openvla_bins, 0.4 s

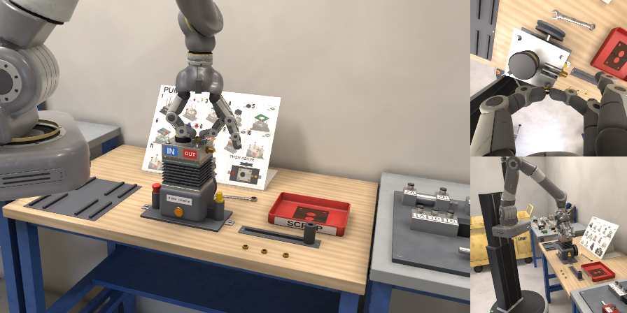R -90 -48 1163, -5 94 32, 100 3 5, 6, tips 0 -17 158, 30 95 176, 0 11 160, -30 95 176. Base. Camera 1354, 4 -94 -33

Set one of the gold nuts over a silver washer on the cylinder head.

128 132 129 128 128 128 0 128 128 128 128 128 128 128 128 128 128 128 128 128 128 128
